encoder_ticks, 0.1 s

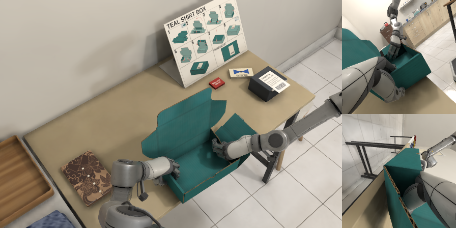R joints 50 53 -94 98 -52 -26 57, 624 -109 32, 85 0 -53, 2 100 3, 0, tips 17 41 133, 28 55 134, 3 54 134, -12 54 131. L joints 74 45 -118 70 5 45 56, 632 131 30, -3 -23 -97, 9 97 -24, 23, tips 16 -35 132, 25 -75 136, 7 -75 135, -11 -75 131. Torso joints 761. Base. Camera 151 530 1148, 49 -41 -77, -64 -77 1
2621,2646,977,3165,1455,1747,2695,0,17,41,133,28,55,134,3,54,134,-12,54,131,2895,2564,700,2842,2099,2555,2688,23,16,-35,132,25,-75,136,7,-75,135,-11,-75,131,761,0,0,2048

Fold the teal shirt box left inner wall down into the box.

2622,2646,977,3164,1457,1748,2694,0,15,73,118,23,44,129,5,45,129,-11,51,129,2896,2563,700,2839,2100,2557,2689,8,16,-41,131,24,-64,133,7,-70,134,-11,-73,130,760,0,0,2048
